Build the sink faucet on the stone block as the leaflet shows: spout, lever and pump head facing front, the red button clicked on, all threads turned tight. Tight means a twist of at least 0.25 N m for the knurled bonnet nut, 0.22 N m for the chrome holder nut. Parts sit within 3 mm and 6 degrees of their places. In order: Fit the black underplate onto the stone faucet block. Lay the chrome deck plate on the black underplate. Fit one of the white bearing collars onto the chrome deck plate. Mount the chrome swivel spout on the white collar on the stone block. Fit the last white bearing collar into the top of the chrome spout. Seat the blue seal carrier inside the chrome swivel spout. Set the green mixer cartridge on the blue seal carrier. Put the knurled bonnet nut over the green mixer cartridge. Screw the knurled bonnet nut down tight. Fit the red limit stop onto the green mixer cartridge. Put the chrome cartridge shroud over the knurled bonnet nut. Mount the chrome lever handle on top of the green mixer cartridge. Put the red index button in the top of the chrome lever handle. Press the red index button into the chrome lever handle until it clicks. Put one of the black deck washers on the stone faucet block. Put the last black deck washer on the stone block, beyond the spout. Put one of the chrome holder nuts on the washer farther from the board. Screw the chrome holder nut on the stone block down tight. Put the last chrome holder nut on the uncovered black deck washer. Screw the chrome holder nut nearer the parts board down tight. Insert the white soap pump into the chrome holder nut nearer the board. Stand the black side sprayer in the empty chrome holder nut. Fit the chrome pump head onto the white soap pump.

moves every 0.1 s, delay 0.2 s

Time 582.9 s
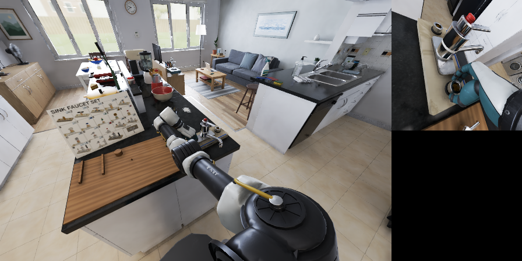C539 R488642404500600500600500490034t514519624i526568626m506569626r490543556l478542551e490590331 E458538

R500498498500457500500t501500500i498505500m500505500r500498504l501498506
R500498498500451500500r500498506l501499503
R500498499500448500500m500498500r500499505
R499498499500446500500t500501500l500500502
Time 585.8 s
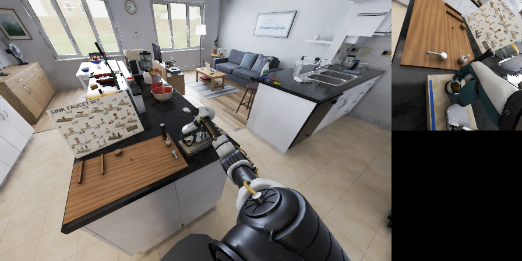C539 R486642403500600500400500503034t515520624i524569626m506570625r490540566l479539560e536605331 E458538

Rm500495500
Rt500503500i500496499m500499499
Rt501516497i499490498m500494497r500500498l500500498
Rt502527493i498485496m499489495r500500497
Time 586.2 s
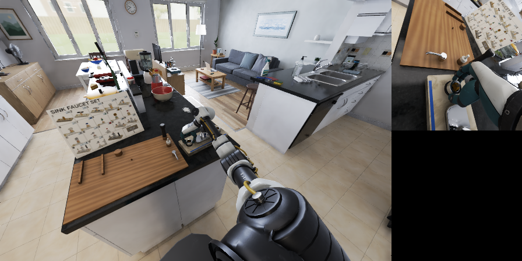C539 R486642403500600500400500503034t515518624i524568625m506566626r490540566l479539560e536605331 E458538

Rt502526493i498485496m499488495l501500497
R500498499500504500500t502521495i498487497m500490496r500500497
R500498499500518500500r500500497l501501497
R501498499500533500500
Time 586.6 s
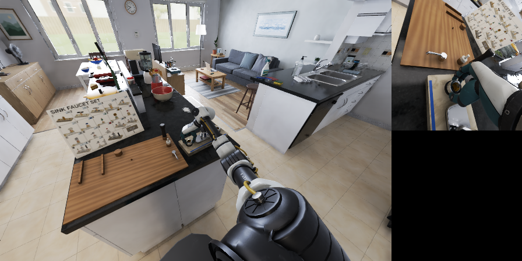C539 R486642403500600500400500504029t514521624i524566625m506566625r490540563l479539557e536605331 E458538

R501498499500543500500t503524494i497487496m499490496r500500497l500500498
R501498499500548500500t504527492i497485495m499488495l500500498
R501498499501551500500t504530491i497483494m499486495r500501497l500500498
R500498499501553499500l500501498
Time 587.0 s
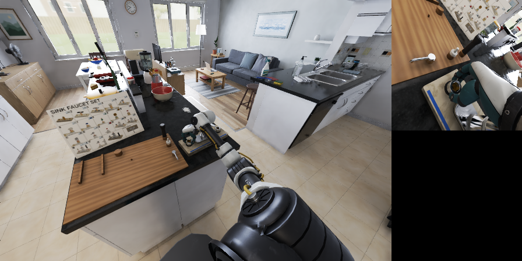C539 R487642404500600499413500549029t514521624i524566626m506566625r490540560l479540554e543610325 E458538

R500498499500555499500l500501498
R500498498500555500500r499501499
R501498498500556499500
R501498498500556499500
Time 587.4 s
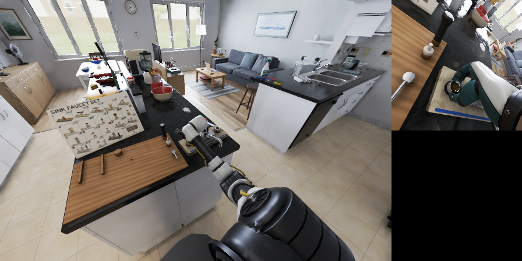C539 R487642404500600500469500595029t514521624i524565626m506565625r490541557l479541552e535620317 E458538

R500498498500556499500i497483494r500501499l500501499
R500498498500555499500
R500498498499555499500
R499498497499555499500
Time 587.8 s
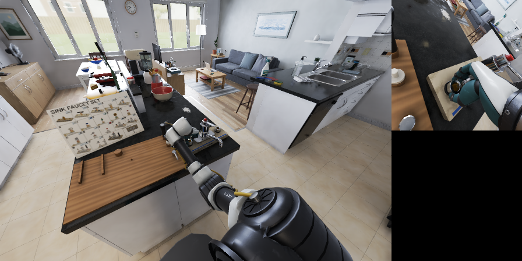C539 R488642404499600500545500589029t514521624i524565626m506565625r490542557l478542551e515621314 E458538

R499498497499552499500
R499498497500550500500
R499498497500544500500
R498498498499536500500
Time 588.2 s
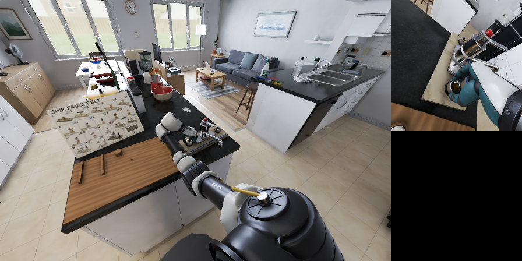C539 R488642404500600500594500535029t513521624i524565625m506565625r490542556l478542551e499610321 E458538

R498498498499529500500
R499498498499517501500t507530490i497483494m500487494r500501499
R499498498499507501500
hold
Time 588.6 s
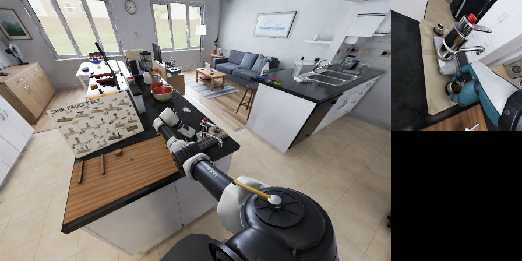C539 R488642404501600500599499487029t513522624i524565625m505566625r490542556l478542551e489590331 E458538

hold
Rt505528492m500487495
R499497498500499501500t502514497i499492498m500494498
Rt500499500i500501500m500501500
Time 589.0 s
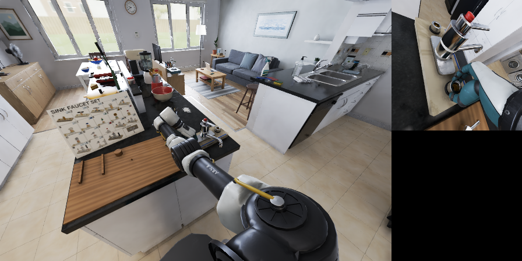C539 R488642404500600500599500485029t514522624i524566626m505566625r490543555l478542550e489589331 E458538

R499498499500498500500t500498500i500502500m500502500
R499498499499496500500t500496500i500504500m500504500
R499498498499486501500t501492500i500511500m500510500r500498502l500499502
R499498498500476501500t501494500m501511499r500499503l500499503
